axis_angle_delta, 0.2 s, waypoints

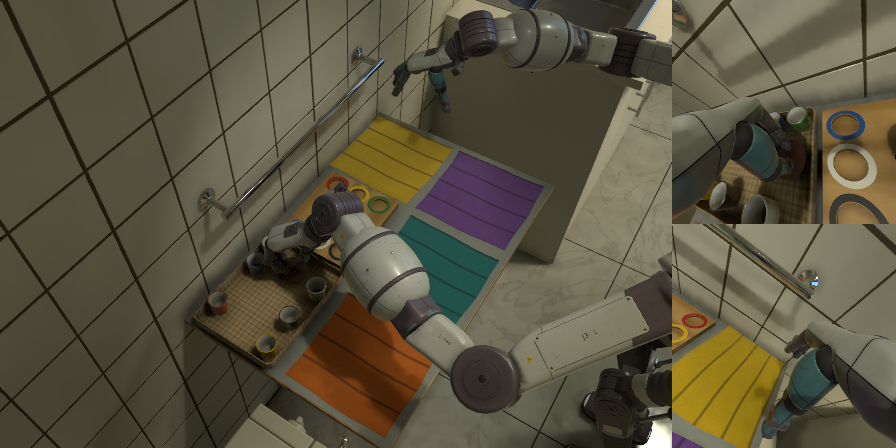R 833 -160 166, 0 0 -100, 100 0 0, 119, tips 21 -14 152, 30 130 154, 6 130 155. L 888 385 39, 0 0 -100, -89 -46 0, 11, tips 22 -41 153, 30 -72 155, 6 -72 155. Base. Camera 311 1066 1278, 34 -52 -78, -85 -52 -2

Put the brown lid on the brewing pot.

right position: 0.0 0.0 0.0
left position: 0.0 0.0 0.0; rotation: -0.91 -0.14 -0.38 0.1; gripper: 0.0; thumb: 0.0 -1.0 -0.2; index: 0.0 0.6 -0.2; middle: 0.0 0.2 -0.1
base: 0.0 0.0 0.0
